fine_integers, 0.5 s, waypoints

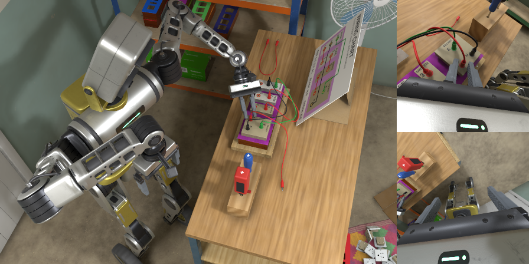R 330 -91 404, 0 0 -100, 0 -100 0, 110. L 261 400 98, 61 -46 -64, -60 -80 0, 22. Base. Camera 878 -436 1505, -42 39 -82, 75 66 -7
33015,-9071,40363,31416,-9,19,11000,26080,40002,9810,24945,-8351,11650,2216,0,0,0

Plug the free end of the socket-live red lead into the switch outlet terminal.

32964,-9096,40326,31416,-14,20,11000,24763,41507,15810,24911,-8281,11659,2216,-1,4,3
